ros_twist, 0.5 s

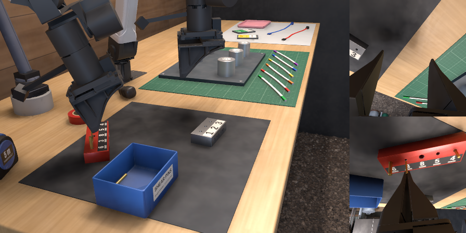R 308 -101 907, 28 23 -93, -64 76 0, 2. L 364 159 961, 3 0 -100, -51 86 -1, 75. Camera 751 -533 1190, -47 78 -41, 87 50 -3

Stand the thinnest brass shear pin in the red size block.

right_twist: {linear: {x: -0.001, y: 0.000, z: -0.017}, angular: {x: -0.03, y: 0.04, z: 0.00}}
right_gripper: {position: 0.000}
left_twist: {linear: {x: 0.000, y: 0.000, z: 0.000}, angular: {x: 0.00, y: 0.00, z: 0.00}}
left_gripper: {position: 0.075}
